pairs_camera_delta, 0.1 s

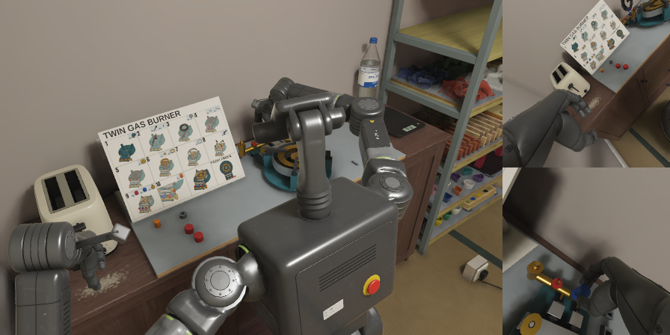R 50 -147 1462, 5 81 59, -53 -48 70, 20, tips 15 29 124, 24 63 126, 6 65 125, -10 43 56, -22 42 51. L -304 211 742, 5 81 58, 29 55 -78, 34, tips 15 -23 124, 23 -71 126, 6 -71 126, -10 -40 66, -22 -39 60. Base. Camera 847, -5 -81 -59

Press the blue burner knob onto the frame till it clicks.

R: position x=+0 y=+1 z=+0 rotation rx=+0.2 ry=+0.0 rz=+0.0 grip=-15 thumb thumb_x=+0 thumb_y=+9 thumb_z=-2 index index_x=-1 index_y=-6 index_z=-1 middle middle_x=+0 middle_y=-6 middle_z=-2 ring ring_x=+0 ring_y=+0 ring_z=+0 little little_x=+0 little_y=+0 little_z=+0 | L: position x=+0 y=+0 z=+0 thumb thumb_x=+0 thumb_y=+1 thumb_z=+0 ring ring_x=+0 ring_y=+0 ring_z=+0 little little_x=+0 little_y=+0 little_z=+0
